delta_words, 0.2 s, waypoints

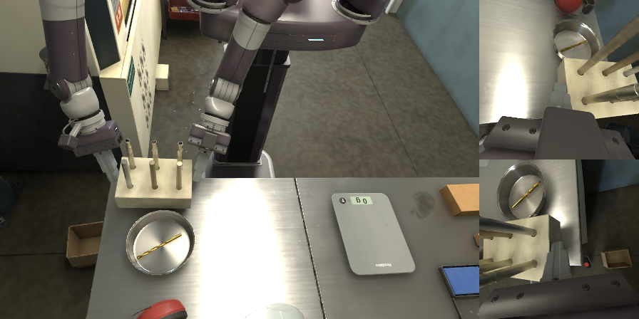R -216 649 393, 31 85 -42, -95 25 -19, 0. L -22 656 410, -23 67 -71, -97 -19 14, 0. Camera 730, 10 81 58, 99 -13 0

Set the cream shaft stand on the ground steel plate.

R left 3 down 4 tipnear 1 ccw 1 tipright 2 L left 22 up 1 near 2 tipnear 1 cw 2 tipleft 1 open 5
